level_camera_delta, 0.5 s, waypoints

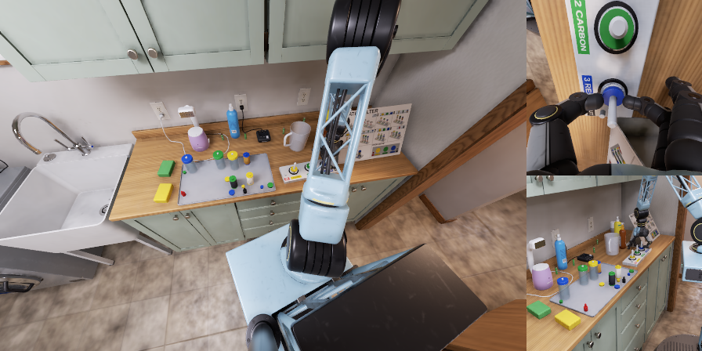R 360 785 656, 10 99 2, -23 0 97, 29, tips 0 -29 158, 30 94 177, 0 23 160, -30 99 175. Camera 1732, 0 81 58, 100 0 0

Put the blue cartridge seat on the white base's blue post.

R500500500500499500507t500496500i500511494m500505500r500509494
